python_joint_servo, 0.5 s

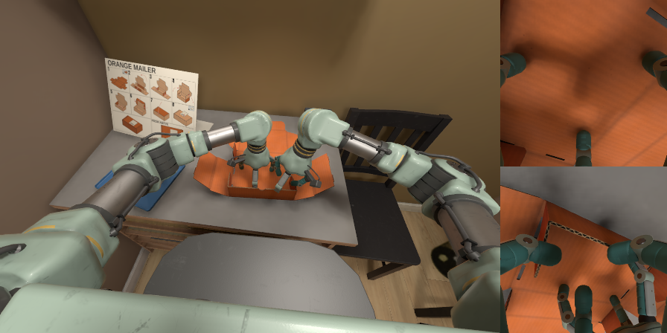R joints 64 29 -72 102 112 -107 12, 457 -72 74, -8 22 -97, 1 97 22, 47, tips 0 -30 132, 27 16 133, -28 16 132. L joints 64 11 -77 77 100 -111 -21, 523 21 17, 0 -1 -100, 50 86 -1, 116, tips 0 67 146, 56 -34 146, -57 -33 147. Torso joints 406. Base. Head 5 52. Camera 96 6 614, 61 5 -79, 9 -100 0
right.servo_j([1.120, 0.507, -1.263, 1.775, 1.955, -1.867, 0.211])
right.gripper.move(0.047)
right.move_thumb(0.000, -0.030, 0.132)
right.move_index(0.027, 0.016, 0.133)
right.move_middle(-0.028, 0.016, 0.132)
left.servo_j([1.123, 0.197, -1.342, 1.350, 1.750, -1.934, -0.374])
left.gripper.move(0.116)
left.move_thumb(0.000, 0.067, 0.146)
left.move_index(0.056, -0.034, 0.146)
left.move_middle(-0.057, -0.033, 0.147)
torso.move(0.406)
base.move(0.000, 0.000, 0.000)
head.move(0.088, 0.908)

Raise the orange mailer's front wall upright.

right.servo_j([1.110, 0.501, -1.254, 1.744, 1.945, -1.861, 0.176])
right.gripper.move(0.050)
right.move_thumb(0.000, -0.034, 0.134)
right.move_index(0.028, 0.016, 0.133)
left.servo_j([1.107, 0.199, -1.345, 1.345, 1.729, -1.922, -0.384])
left.gripper.move(0.102)
left.move_thumb(0.000, 0.066, 0.147)
left.move_index(0.053, -0.032, 0.149)
left.move_middle(-0.055, -0.034, 0.147)
head.move(0.090, 0.907)
